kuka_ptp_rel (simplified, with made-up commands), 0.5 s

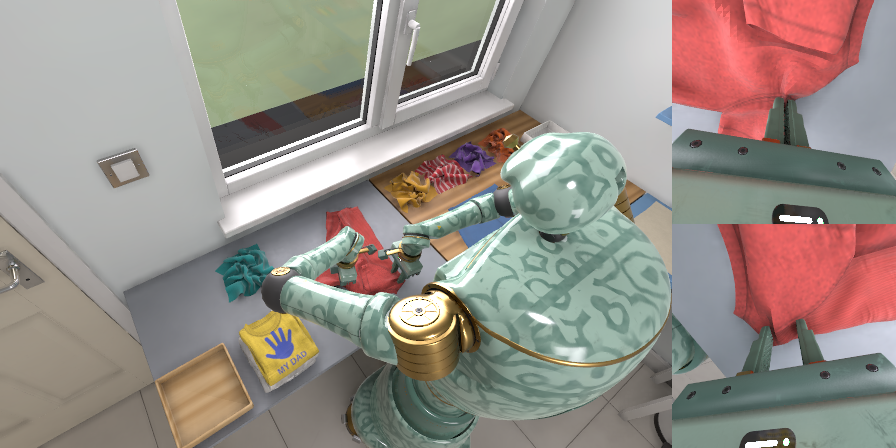R joints 47 24 -88 101 -164 92 151, 324 -50 16, 2 8 -100, 99 -16 0, 31. L joints 67 27 -104 92 -140 79 118, 397 118 27, -1 1 -100, -92 39 1, 4. Torso joints 385. Base. Camera -31 490 1049, 49 -37 -79, -55 -83 5

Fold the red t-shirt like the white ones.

R: PTP_REL {A1 0.29, A2 -0.17, A3 0.32, A4 -0.81, A5 0.56, A6 -0.21, A7 -0.71}
R: GRIP(23.4)
L: GRIP(0.0)
